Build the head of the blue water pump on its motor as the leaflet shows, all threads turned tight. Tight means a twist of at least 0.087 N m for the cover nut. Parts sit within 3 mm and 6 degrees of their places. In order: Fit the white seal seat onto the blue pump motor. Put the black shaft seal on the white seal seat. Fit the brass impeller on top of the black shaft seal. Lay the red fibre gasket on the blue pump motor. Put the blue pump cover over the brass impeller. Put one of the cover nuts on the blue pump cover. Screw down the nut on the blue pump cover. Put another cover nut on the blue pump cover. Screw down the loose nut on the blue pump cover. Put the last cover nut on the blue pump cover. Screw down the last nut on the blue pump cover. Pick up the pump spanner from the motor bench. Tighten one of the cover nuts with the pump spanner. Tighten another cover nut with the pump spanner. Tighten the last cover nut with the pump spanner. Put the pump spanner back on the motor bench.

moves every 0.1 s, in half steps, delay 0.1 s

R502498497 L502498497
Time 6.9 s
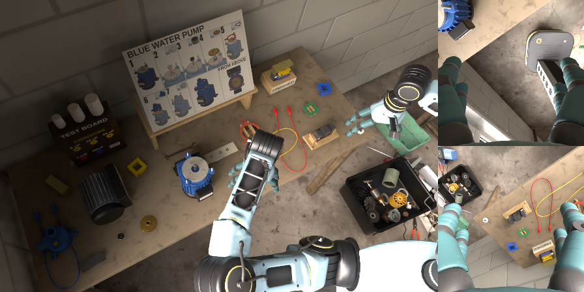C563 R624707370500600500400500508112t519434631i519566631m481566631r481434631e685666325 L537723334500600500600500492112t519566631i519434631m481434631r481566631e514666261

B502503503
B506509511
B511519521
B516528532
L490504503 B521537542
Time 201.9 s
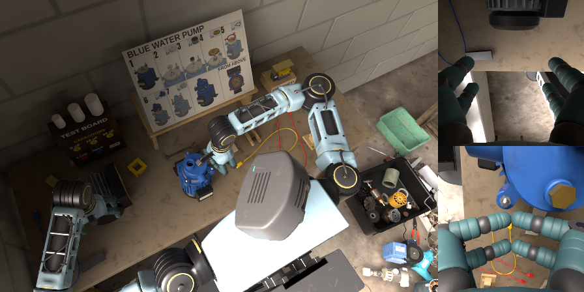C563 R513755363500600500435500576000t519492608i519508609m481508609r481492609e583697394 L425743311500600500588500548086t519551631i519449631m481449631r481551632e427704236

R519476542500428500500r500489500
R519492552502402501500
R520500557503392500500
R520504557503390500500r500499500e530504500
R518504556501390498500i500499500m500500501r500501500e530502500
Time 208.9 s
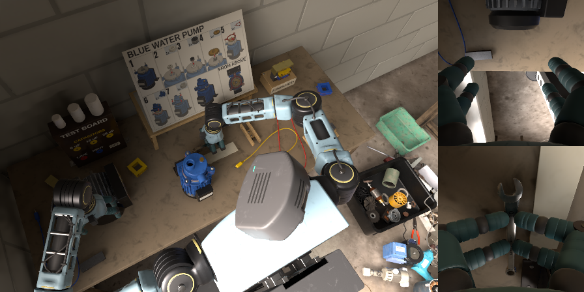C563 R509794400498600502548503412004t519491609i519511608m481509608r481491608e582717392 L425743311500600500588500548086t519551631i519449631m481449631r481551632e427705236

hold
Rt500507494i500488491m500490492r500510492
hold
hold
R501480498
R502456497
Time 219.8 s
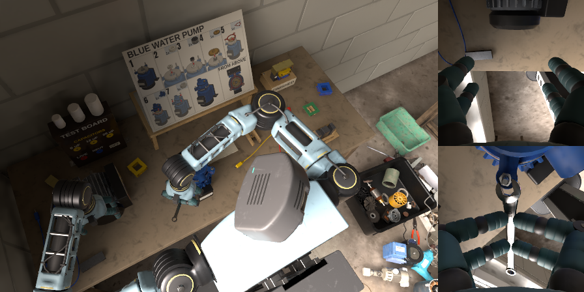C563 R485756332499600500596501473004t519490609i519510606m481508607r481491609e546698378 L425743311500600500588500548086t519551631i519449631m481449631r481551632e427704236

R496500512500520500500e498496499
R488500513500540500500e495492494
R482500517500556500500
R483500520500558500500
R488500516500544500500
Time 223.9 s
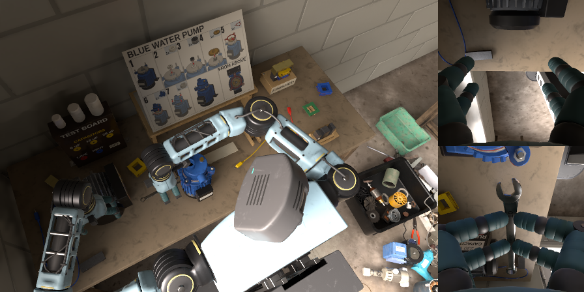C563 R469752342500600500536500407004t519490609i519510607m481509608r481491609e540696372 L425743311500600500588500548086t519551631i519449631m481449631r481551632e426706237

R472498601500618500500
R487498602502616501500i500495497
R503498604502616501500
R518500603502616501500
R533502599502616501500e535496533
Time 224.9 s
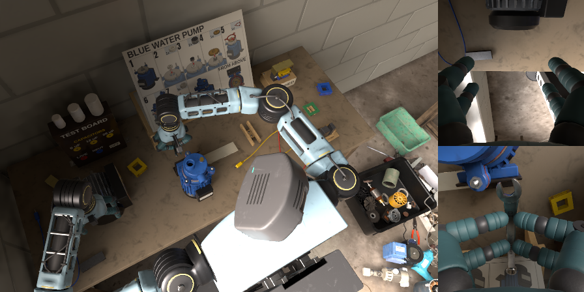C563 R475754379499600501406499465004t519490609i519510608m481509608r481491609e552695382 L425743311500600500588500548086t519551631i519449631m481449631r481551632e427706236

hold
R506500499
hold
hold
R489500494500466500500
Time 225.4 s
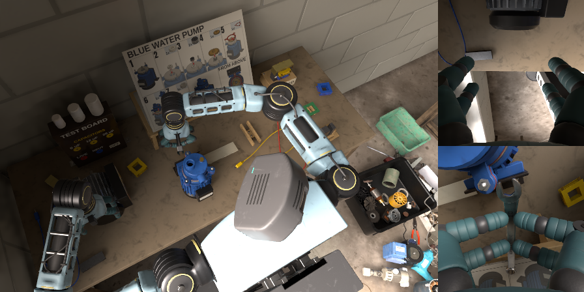C563 R478755381500600500403500477004t519490609i519510608m481509608r481491609e555695384 L425743311500600500588500548086t519551631i519449631m481449631r481551632e427706236

R474500488500434500500r500505496
R464500481500410500500e460506473
R468498476502404501500
R476500472502404501500
R484502471502404501500
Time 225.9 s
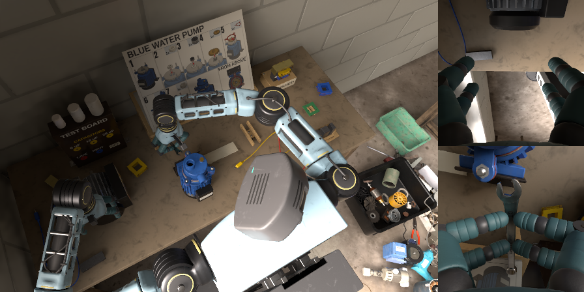C563 R471755377500600500433500426004t519490609i519510608m481509608r481491609e548697380 L425743311500600500588500548086t519551631i519449631m481449631r481551632e427706236

R494504468500404500500
R499504467500408500500e493500492
R503502475500436500500e494498495
hold
hold
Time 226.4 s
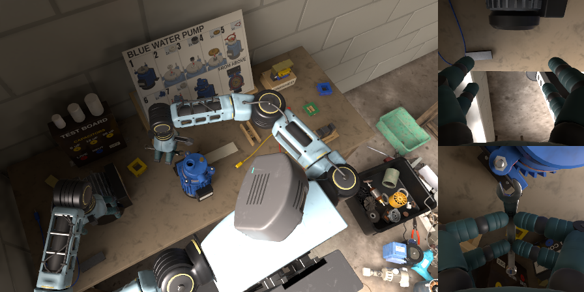C563 R470756371500600500483500402004t519490609i519510608m481509608r481491609e547697378 L425743311500600500588500548086t519551631i519449631m481449631r481551632e426706236

R503500500499498502500
hold
hold
R511498498t500506496i500494497m500493495r500506495
R518498499t500508494i500490494m500490492r500510492
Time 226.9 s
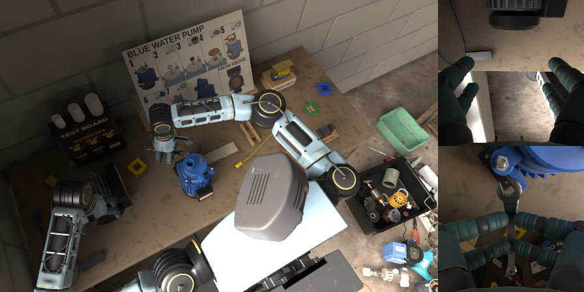C563 R470756371500600500485500401004t519490609i519510608m481509608r481491609e547698379 L425743311500600500588500548086t519551631i519449631m481449631r481551632e426706236

R522498501i500490493m500489491
R520498503t500508493i500489492r500511491
R517500500m500489490
R516500499
R513500500
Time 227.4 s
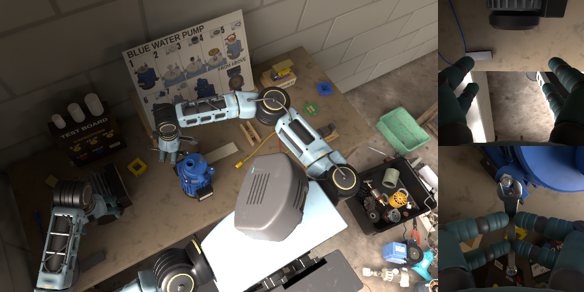C563 R474756372500600500485500401004t519490609i519510608m481509608r481492608e550697381 L425743311500600500588500548086t519551631i519449631m481449631r481551632e426706236

R512498501500504500500
R510498507500520500500
R509498514500540500500
R510498520500554500500
R512498521500560500500
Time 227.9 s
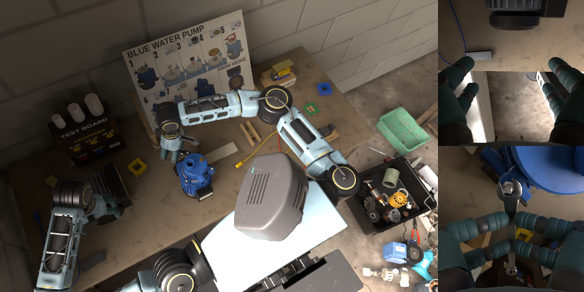C563 R475756373500600500471500404004t519490609i519510608m481509608r481492608e552697382 L425743311500600500588500548086t519551631i519449631m481449631r481551632e426706236

R515498521500562500500e511492506
R517498520501562498500
R518498519501562498500
R521498518500562500500
R522498517500562500500t500508494r500510492
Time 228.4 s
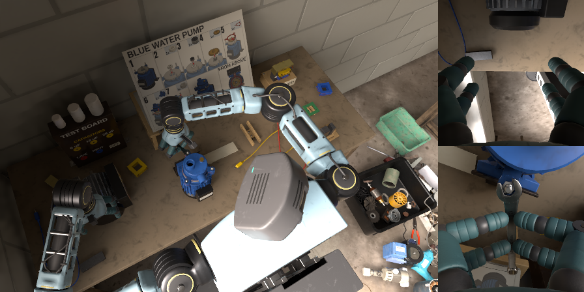C563 R478756378500600500431500428004t519490608i519510608m481509608r481492608e554696384 L425743311500600500588500548086t519551631i519449631m481449631r481551632e427706236

R524498515500562500500
R525498513500562500500
R524498511500558500500
R520498507500542500500e511494506
Re504490501
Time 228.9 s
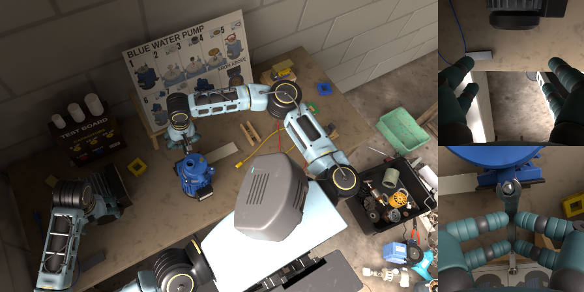C563 R482756381500600500406500465004t519490609i519510608m481510608r481492608e559696386 L425743311500600500588500548086t519551631i519449631m481449631r481551632e427706236

R507498500
hold
hold
R500498497500490500500r500508493
R495498496500480500500t500507495i500491492m500489491r500507494
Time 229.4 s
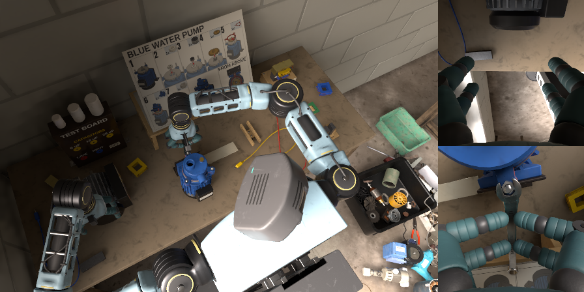C563 R483756381500600500405500470004t519490609i519510608m481510608r481492608e560695387 L425743311500600500588500548086t519551631i519449631m481449631r481551632e426706236

R496498499500482500500t500506496i500491493m500490492r500506495
R496498502500490500500i500492494m500491493r500506496
R495498506t500505496m500492493
R494500511i500493494r500505496
R493500512m500492494r500505497
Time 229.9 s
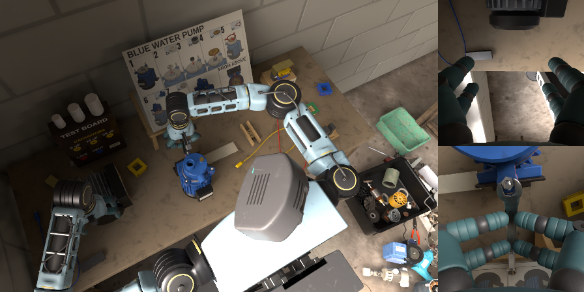C563 R481756382500600500408500461004t519490609i519511608m481509608r481492608e558695386 L425743311500600500588500548086t519551631i519449631m481449631r481551632e427706236

R493498512t500505497i500493495
R493496512m500493494
R493496510
R495498506
hold
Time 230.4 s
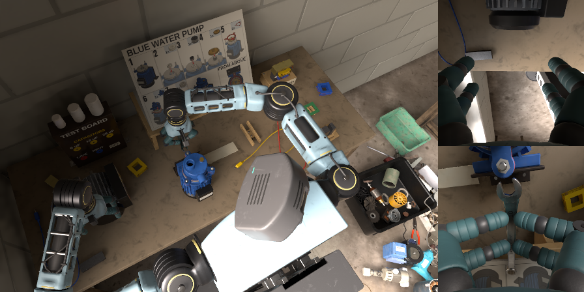C563 R479756385500600500408500461004t519490609i519510608m481509608r481491609e556696385 L425743311500600500588500548086t519551631i519449631m481449631r481551632e427706236

R502498501
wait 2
Rt500505496i500494496m500494495
R506498502500502500500
R521498508500520500500
R542496517500544500500
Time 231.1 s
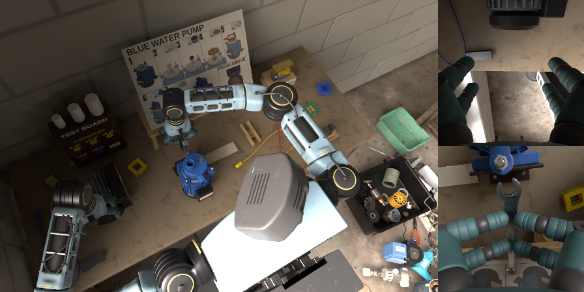C563 R479756385500600500408500461004t519490609i519510608m481509608r481491609e556696385 L425743311500600500588500548086t519551631i519449631m481449631r481551632e426706236

R569496521500572500500
R592496521500594500500e582484534
R606496509500608500500e596478532
R609496494500612500500
R608498475498614499500
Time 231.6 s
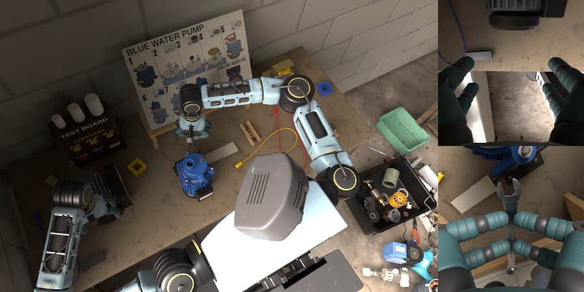C563 R493756389500600501401500514004t519490609i519510608m481509608r481491609e570694391 L425743311500600500588500548086t519551631i519449631m481449631r481551632e427706236

R603498462498614499500
R595500446498614499500e581486505
R587500433498614499500e572484501
R576500422498614499500e552482497
R563498412498614499500e535484496
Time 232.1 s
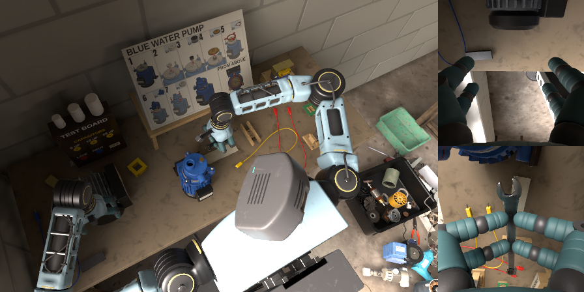C563 R514755380499600501446499584004t519490609i519510608m481509608r481491609e590690393 L425743311500600500588500548086t519551631i519449631m481449631r481551632e427706236

R540498410498608499500e505484496
R517498413498598499500e484482498
R503498425498580499500
R497498440498560499500
R497498463498536499500
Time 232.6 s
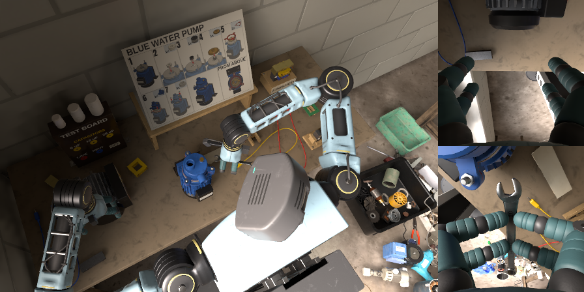C563 R522755362500600501521499598004t519490609i519510608m481509608r481491609e591687392 L425743311500600500588500548086t519551631i519449631m481449631r481551632e426706236

hold
R502500494499506502500
hold
hold
hold
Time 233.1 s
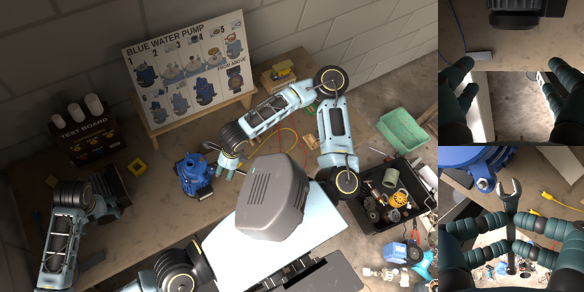C563 R522755358500600500537500593004t519490609i519510608m481509608r481491609e588686392 L425743311500600500588500548086t519551631i519449631m481449631r481551632e427706236

R508498513500470500500
R511498526498440499500
R511498536498418499500m500495496
R505500536500412500500e516510502
R499502534502412501500e509510502
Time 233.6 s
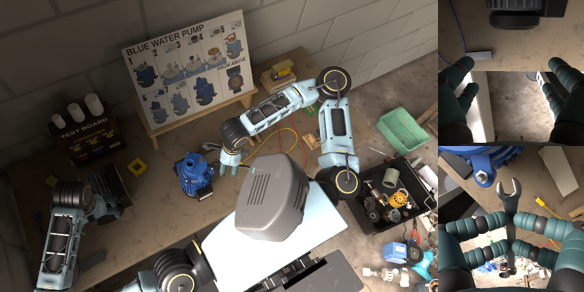C563 R523755362500600499503501600004t519490609i519510608m481509608r481491609e592688393 L425743311500600500588500548086t519551631i519449631m481449631r481551632e426706236

R493504530502412501500e502508501
R487504525500412500500e493510502
R481504518500416500500e488510503
R486502512500440500500i500495497r500504497e484506501
Rm500495497
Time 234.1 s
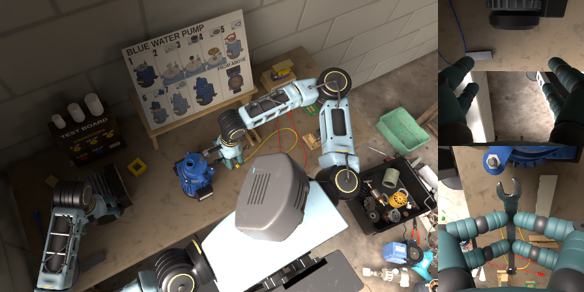C563 R520756368500600500442501581004t519490609i519510608m481509608r481491609e591690393 L425743311500600500588500548086t519551631i519449631m481449631r481551632e427706236

hold
hold
Rt500505496
R502500497t500506495i500493495m500493495r500506496
R499500492t500508493i500489492m500490492r500509493
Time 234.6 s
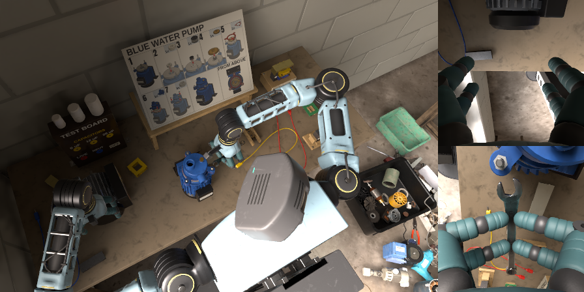C563 R519756368501600500435500576004t519490609i519511608m481509608r481492608e591690393 L425743311500600500588500548086t519551631i519449631m481449631r481551632e427706236

R495500486i500489491m500489491r500510492
R492500484
R494500485
R494500488
R494500488
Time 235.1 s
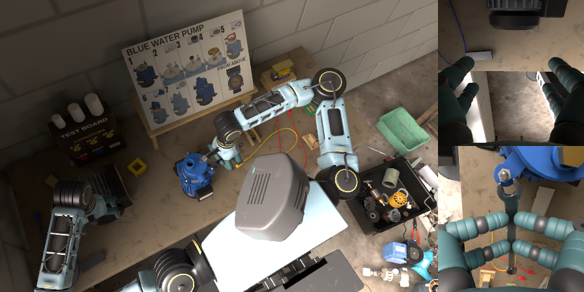C563 R518756366501600500435500576004t519490608i519511608m481509608r481492608e588690393 L425743311500600500588500548086t519551631i519449631m481449631r481551632e427706236

R494498488
R497498490500502500500
R503498490500518500500
R511500486500538500500
R513500482500552500500
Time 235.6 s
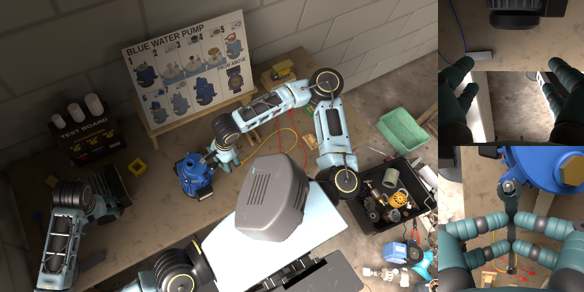C563 R517756364501600500437501578004t519490608i519511608m481509608r481492608e587690393 L425743311500600500588500548086t519551631i519449631m481449631r481551632e427706236

R513500480500558500500
R511498478500558500500
R509498477500558500500e497488498
R508500476500558500500
R505500476500558500500
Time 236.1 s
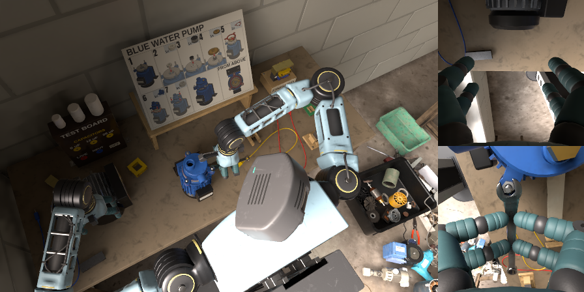C563 R519756360500600500474500596004t519490608i519511608m481509609r481492608e587689393 L425743311500600500588500548086t519551631i519449631m481449631r481551632e426706236

R503498475500558500500
R502498474500560500500
R499498474500560500500
R498498476500556500500
R498498483500540500500i500489491m500488490r500509493
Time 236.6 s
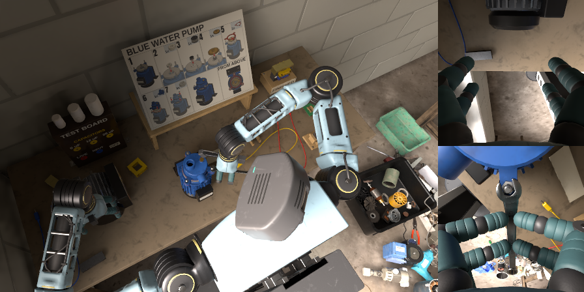C563 R519756355500600500517500599004t519490608i519511608m481510609r481492608e584687392 L425743311500600500588500548086t519551631i519449631m481449631r481551632e427705236

hold
hold
hold
hold
R503500502499490502500t500507495i500490492m500489491r500507495
R505500506499480502500i500491493m500490492e510498500
